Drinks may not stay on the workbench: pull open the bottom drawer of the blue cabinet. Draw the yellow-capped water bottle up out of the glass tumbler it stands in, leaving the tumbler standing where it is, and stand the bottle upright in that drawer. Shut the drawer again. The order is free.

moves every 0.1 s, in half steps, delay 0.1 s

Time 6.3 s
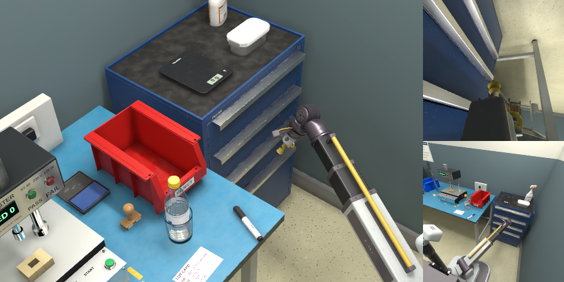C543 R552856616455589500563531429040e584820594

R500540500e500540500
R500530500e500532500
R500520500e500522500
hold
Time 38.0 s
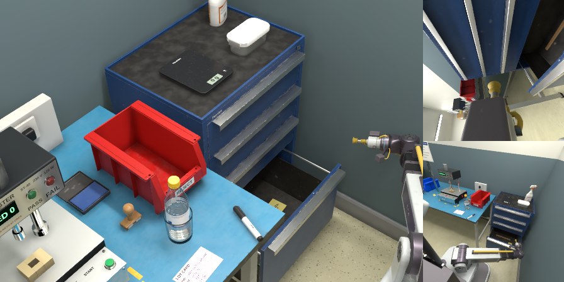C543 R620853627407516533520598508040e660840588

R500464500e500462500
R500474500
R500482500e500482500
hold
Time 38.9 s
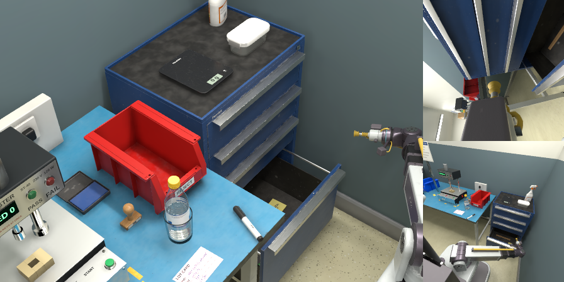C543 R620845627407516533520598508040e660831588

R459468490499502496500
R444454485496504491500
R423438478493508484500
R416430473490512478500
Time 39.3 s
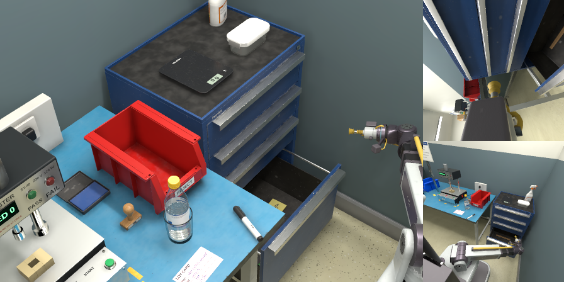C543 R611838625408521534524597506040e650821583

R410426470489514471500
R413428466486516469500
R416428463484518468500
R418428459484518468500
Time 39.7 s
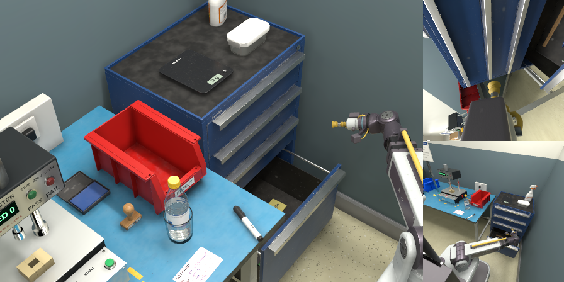C543 R595826620416538539540591496040e636806576

R419428455482518470500
R420430451480518469500
R421430445480516469500
R422432441478514469500
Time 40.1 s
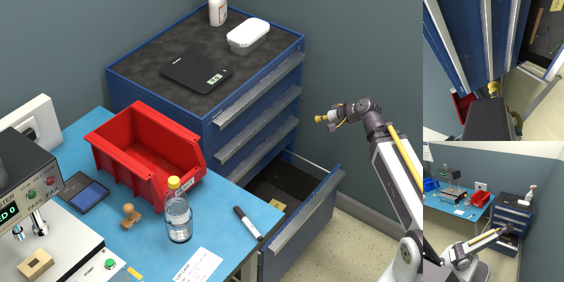C543 R577810610434563542559577478040e613782564

R425432436477512471500
R428434432477510471500
R429434427475506471500
R430438423475502471500
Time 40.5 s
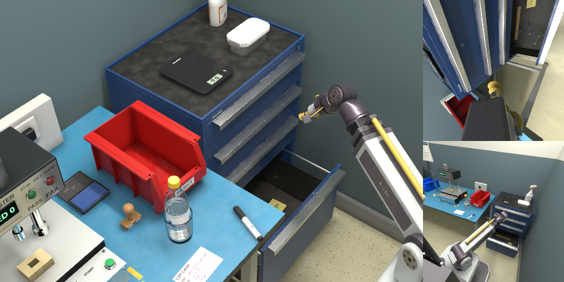C543 R564798598450578537570562464040e598768559

R433442419477498471500
R433444417481496474500
R435446416486492481500
R436448414490488488500
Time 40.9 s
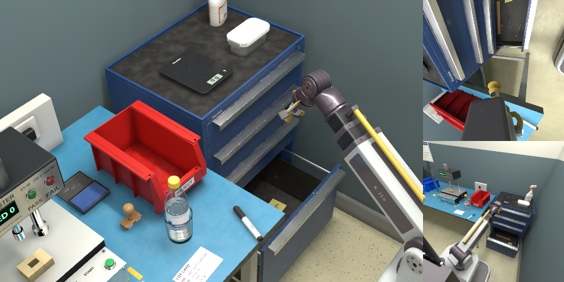C543 R551786583467591525580541456040e580753552

R436450412493486495500
R432450411496486499500
R432452411498486502500
R432454411500484500500
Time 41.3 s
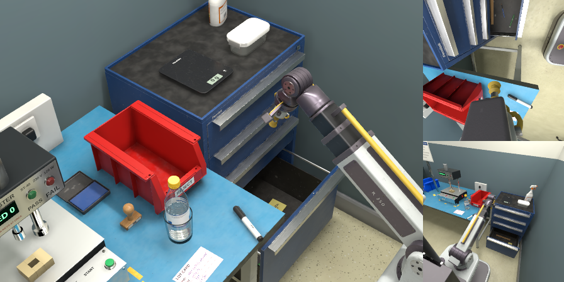C543 R538776565471594518586534461040e567743541

R430456412500484500500
R428456412500484502500
R426458412498486502500
R426460414498486500500
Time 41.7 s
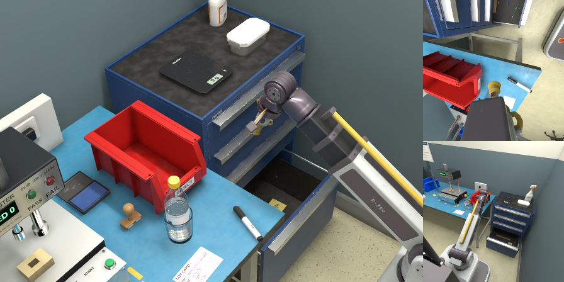C543 R524767547469594515589534470040e556735528

R424460413498486500500
R425462416500486500500
R423464415498486500500
R419464414497486495500
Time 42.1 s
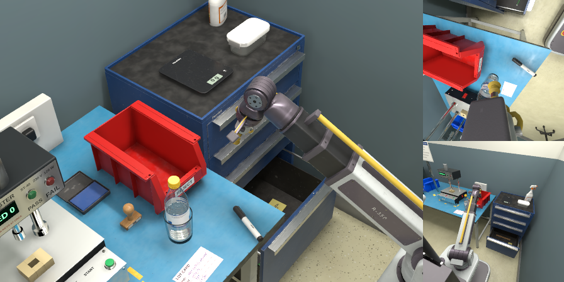C543 R509759530468594512592533478040e543728516

R417466416494486489500
R417470418495486483500
R412474419494488480500
R411478423494490478500
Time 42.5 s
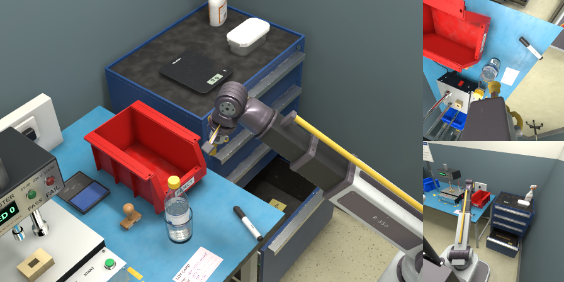C543 R493753513474596506595527487040e525720505

R415484434495492483500
R427492449498492489500
R446500467499494496500
R465504483498496498500
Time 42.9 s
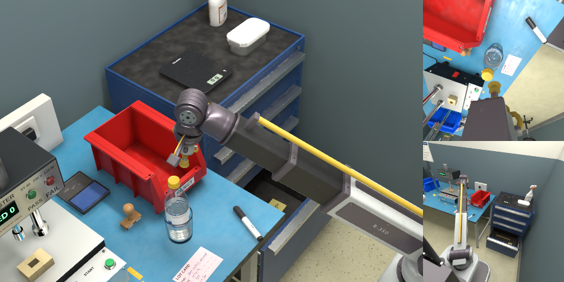C543 R477749500485599503599515492040e505715495

R483502493
hold
hold
hold
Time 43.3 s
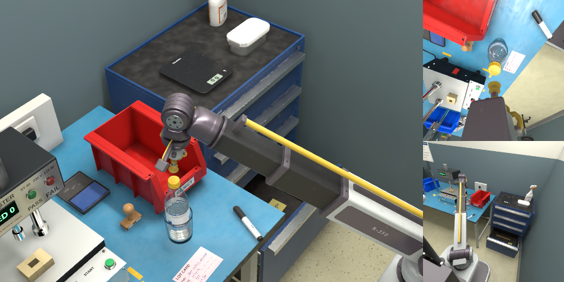C543 R472750497486599502599514494040e499715493

R499508504500500500460
R499516506
R498532508
R499542506500502500500
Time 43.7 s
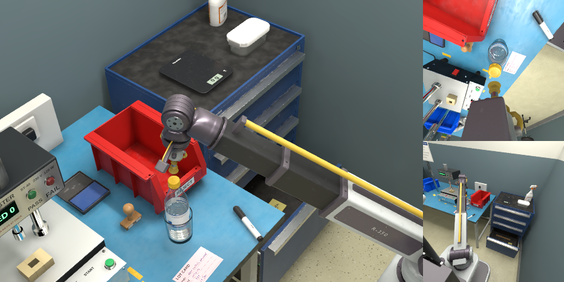C543 R471752498486599502599514494000e499716494

R499544504
R500536502
R500528500
R498522500
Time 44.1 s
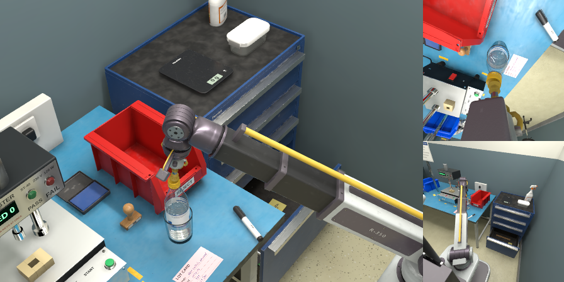C543 R471760499486599502599514493000e500723494

R500510500
hold
R500500500
R500490500502500502500
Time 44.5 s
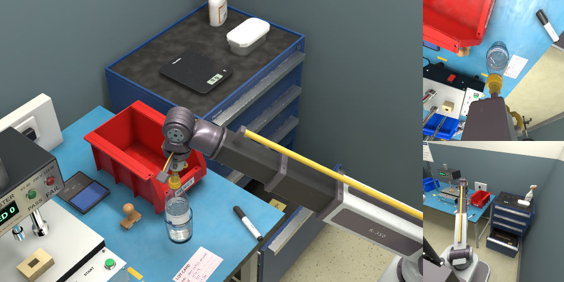C543 R471761499487599502599513493000e499725494

R502470500501500504500
R506450499501500506500
R517436497500500508500
R526430495502500509500
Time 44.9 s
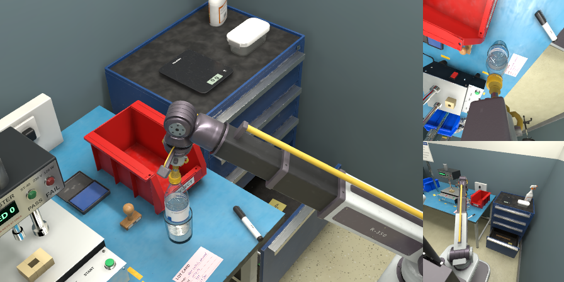C543 R472755499485599502599515493000e501721494

R532426494502500509500
R529428496501500506500
R523434496501500506500
R515440499501500506500
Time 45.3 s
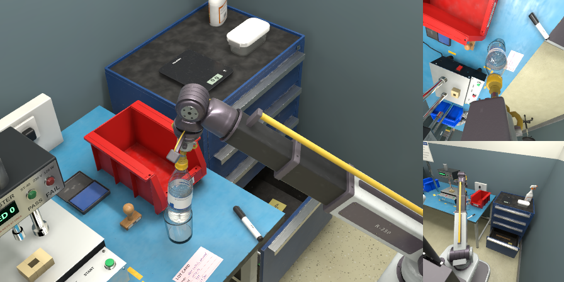C543 R478739498479598503598521493000e509707493

R506456499
R502472500
R502486500500500502500
hold
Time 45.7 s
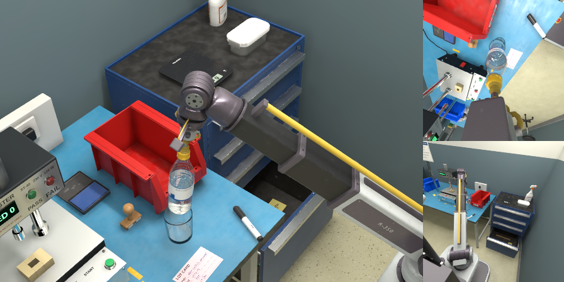C543 R479733498478597504597522493000e510701493

hold
hold
R505498505
R511496515500504502500
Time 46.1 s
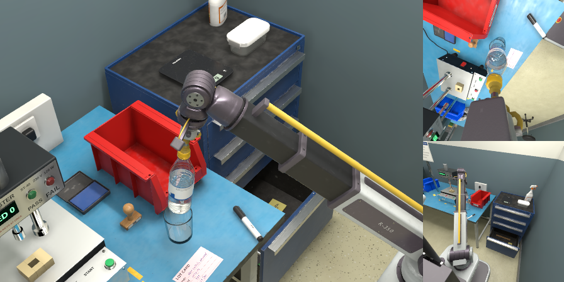C543 R480733498478597503597523493000e510701493

R525502529500506500500
R536510542502510500500
R552526555502512500500
R563536564500514502500
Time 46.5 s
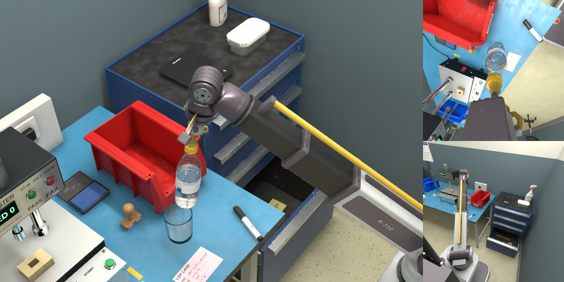C543 R487735505478597505597523487000e517704499

R571544573500516500500
R576546579500518500500
R580540581502520500500
R580532588502522500500
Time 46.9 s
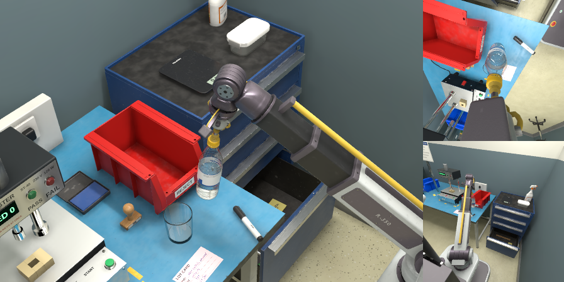C543 R499743518478597507595523478000e527710507

R580520591502524500500
R575512595500524500500
R574508599500524500500
R570510600502524500500
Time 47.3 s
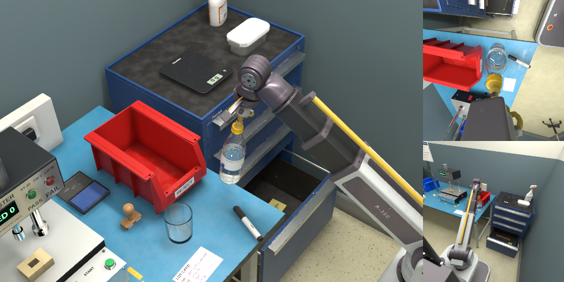C543 R516748539480597510589523461000e544716524

R567518601502526500500
R563526600502526500500
R560538600500524500500
R556546597502522500500
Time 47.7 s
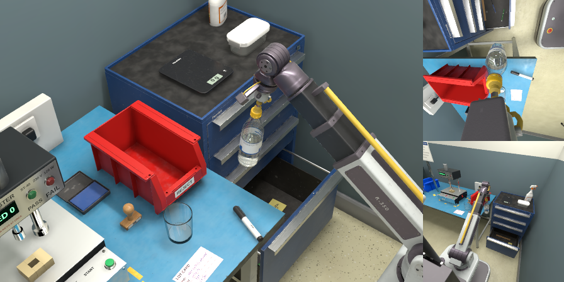C543 R528752556482597514582523448000e552719536

R554556595502522500500
R551562592502520500500
R548572587500520500500
R545576582500518500500
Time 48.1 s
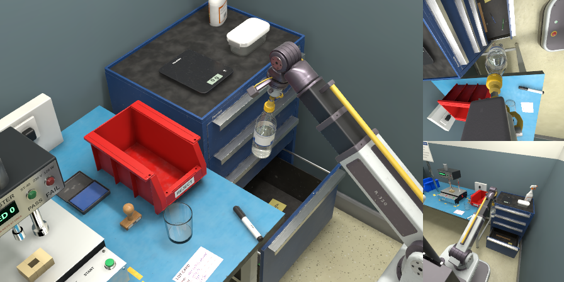C543 R538764575484597516574523437000e560729550

R543580580502518500500
R541580578502516500500
R540584577502514500500
R540586577502514500500
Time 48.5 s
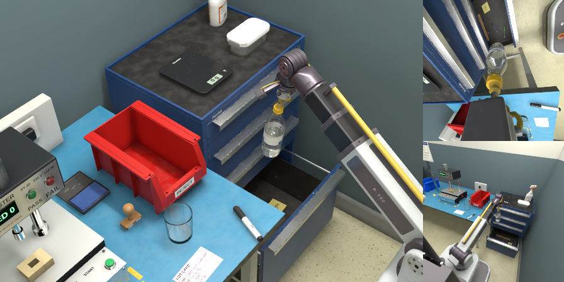C543 R547781591486597518566523429000e567743562

R536586573502514500500
R537588571500514500500
R537592571500512500500
R535594570500512500500
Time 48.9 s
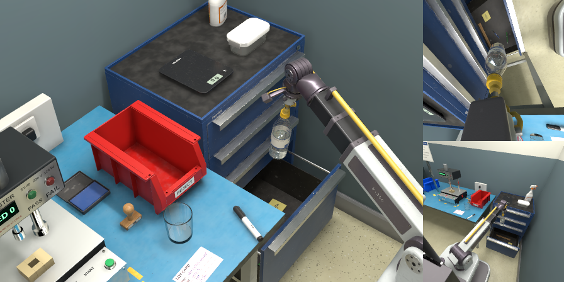C543 R554799605488597519559522423000e572757574

R533594568502512500500
R534594566502510500500
R532596564500510500500
R530598563496510497500
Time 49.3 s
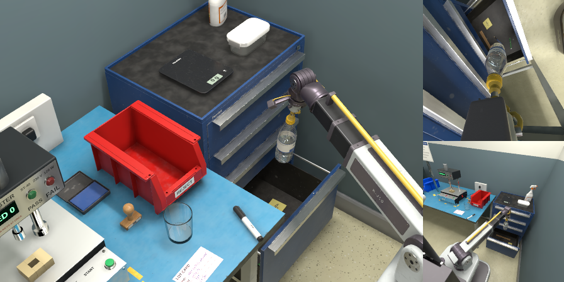C543 R562821620489597520553522418000e578778589

R529598561495510497500
R529600559493508496500
R528602555491508496500
R524604552491506496500
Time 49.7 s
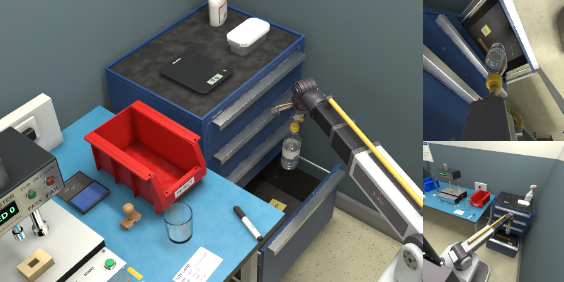C543 R567841632493599515548517414000e581794602

R522608545491506496500
R519610536491504496500
R513610525491504496500
R509604518493502496500
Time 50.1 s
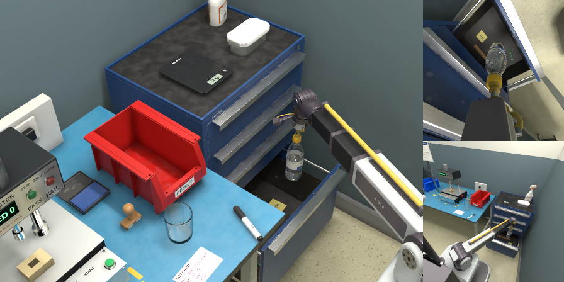C543 R571863640496600508546509411000e582813612

R504590509495502497500
R501572504
R500548500
R500528500500500500500
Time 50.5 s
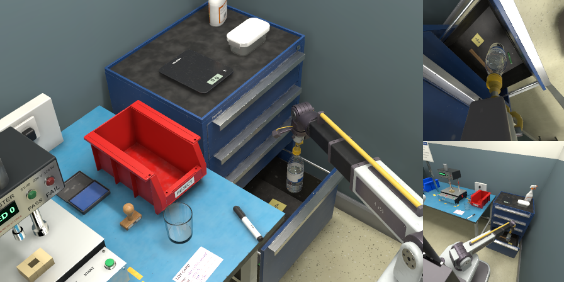C543 R572878641498600506545506411000e582824615

hold
R500502500
hold
hold
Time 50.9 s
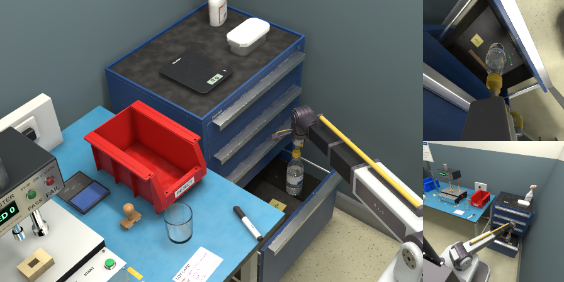C543 R572880641498600506545506411000e582828615

hold
R500498500
R500504500
R500514500e500514500
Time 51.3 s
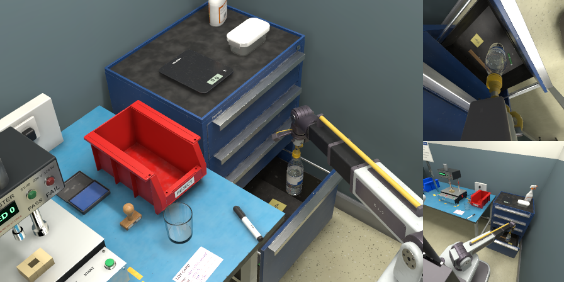C543 R572881641498600506545506411000e582828615

R500524500e500524500
R500532500e500534500
R500538500e500540500
R500548500e500548502
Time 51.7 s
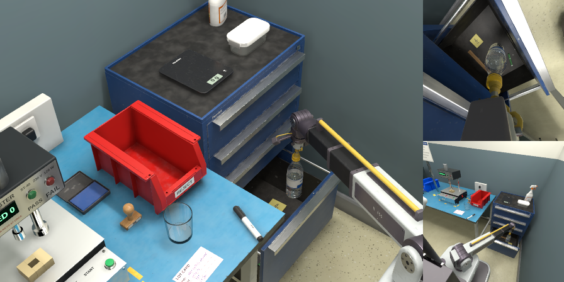C543 R572886641498600506545506411000e582832615

R500554502e500554502
R500562502e500560502
R500552500e500552502
R500544500e500544500
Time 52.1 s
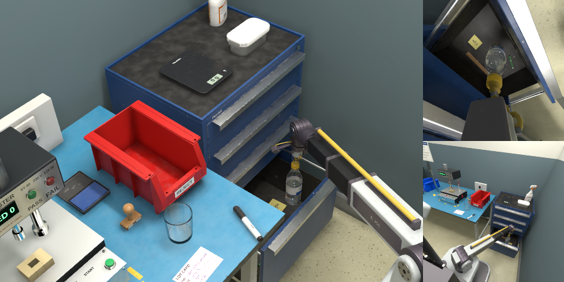C543 R572898641498600506545506411000e582843615

R500544500e498546500
R500548500e500548502
R500548500e500548500
R500546500e500546500
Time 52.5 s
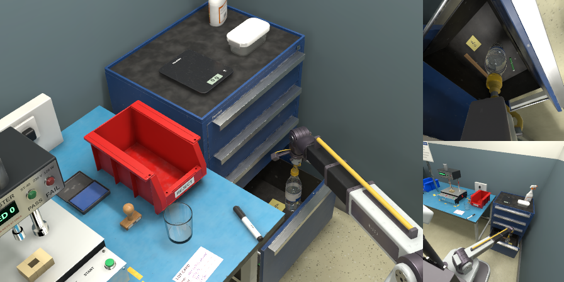C543 R572907641498600506545506411000e582853615

R500544500e500544502
R500544500e500546500
R500546500e500546502
R500548502e500548502
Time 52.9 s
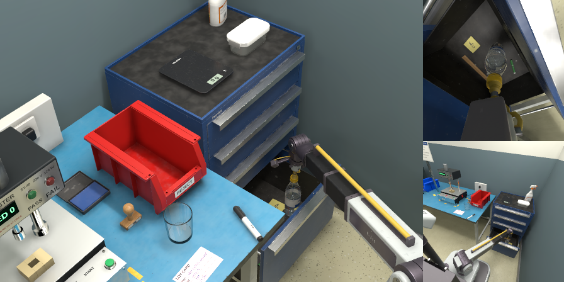C543 R572918641498600506545506411000e582865615

R500548502e500550502
R500548500e500548500
R500548500e500548500
R498546500e500548500
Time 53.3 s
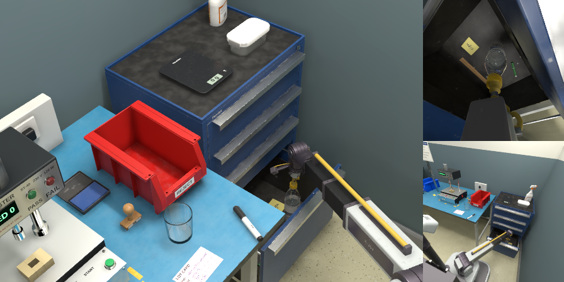C543 R572927641498600506545506411000e582872615

R498546500e500546500
R500542500e500542500
R500540500e500540500
R500540500e500542502
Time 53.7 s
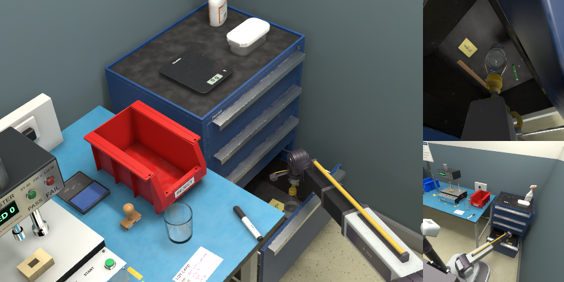C543 R572936641498600506545506411000e582882615

R500542500e500542500
R500540500e500540502
R500544502e500544502
R500544502e500546502
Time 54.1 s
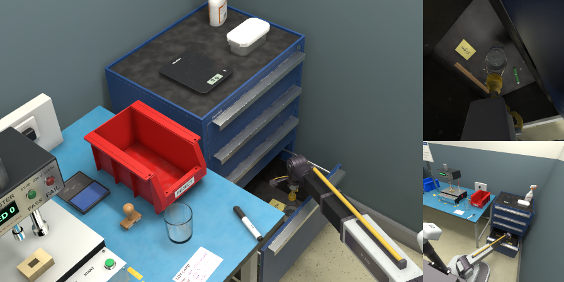C543 R572945641498600506545506411000e582892615

R500544500e500546502
R500540500e500542500
R500532500e502534500
R500522500
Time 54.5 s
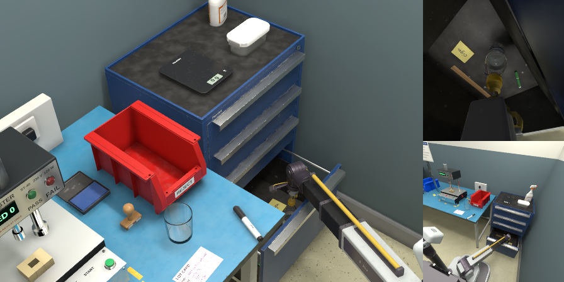C543 R572954641498600506545506411000e582901615

R500512500e500512500
hold
hold
hold
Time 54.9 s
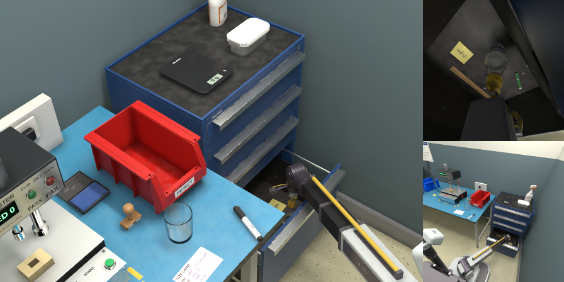C543 R572955641498600506545506411000e582902615

R500508502500500500530
hold
hold
hold
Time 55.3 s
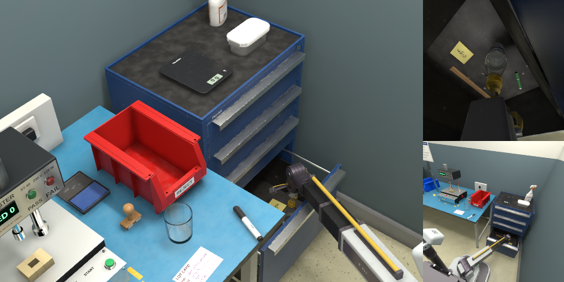C543 R572955641498600506545506411040e582902615

hold
hold
R500500500
R500490500
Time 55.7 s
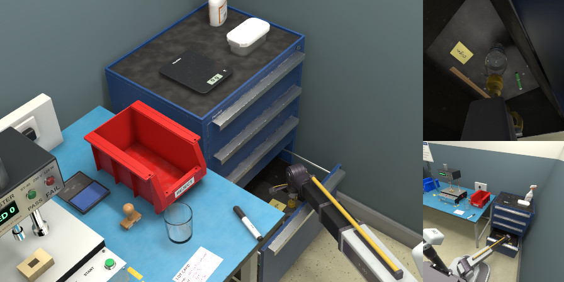C543 R572955641498600506545506411040e582903615

R500474500
R500450500
R500426498
R502402498
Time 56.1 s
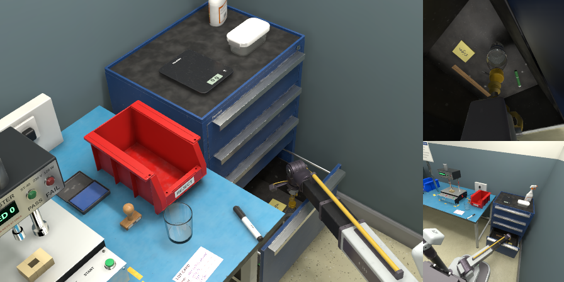C543 R572947641498600506545506411040e582895615

R505386497
R511382494507502504500
R520388490517502507500
R532400484527502509500
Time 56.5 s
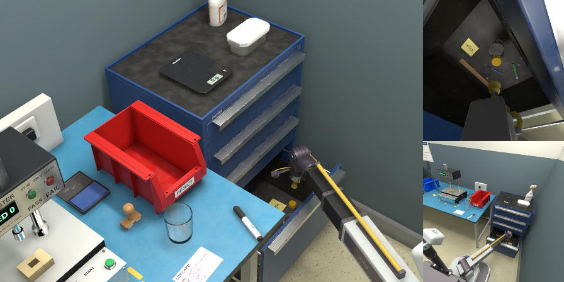C543 R573927640496600509544509411040e583880614

R540418482532502513500
R545436478536498513500
R547450477536492515500
R548460475534484513500
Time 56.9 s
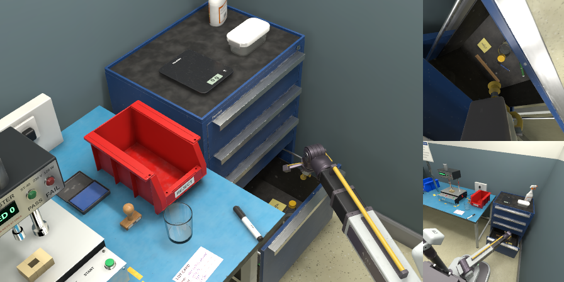C543 R581911636488595530543532416040e594867600

R549468477532480515500
R547474479528476514500
R549480479525474515500
R549486477525472515500
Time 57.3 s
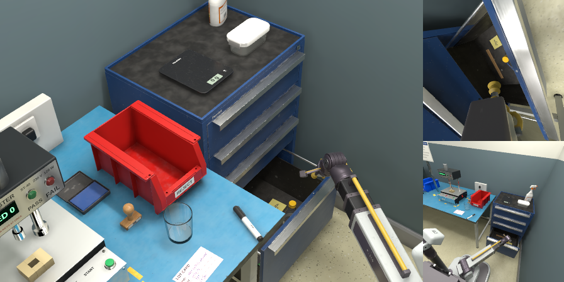C543 R591905632473585546549553431040e608866586

R549492477525472517500
R549498477523472517500
R549504479523472519500
R549512477522474521500
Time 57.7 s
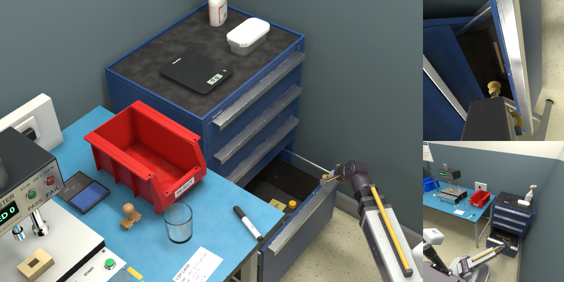C543 R602903627452570552553571454040e628870576

R549520477522476521500
R551530478524480523500
R551540480525486527500
R546550483525494529500
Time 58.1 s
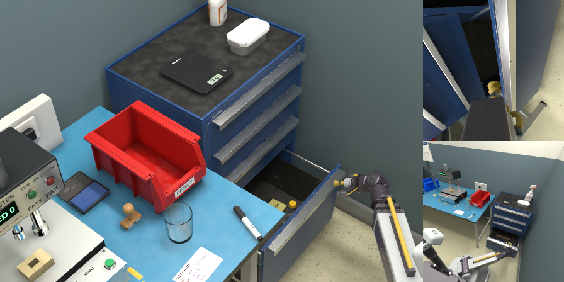C543 R611908623436555554548583471040e639878572

R539558487525498529500
R528564493527500530500
R518570500526500532500
R503574507526500532500
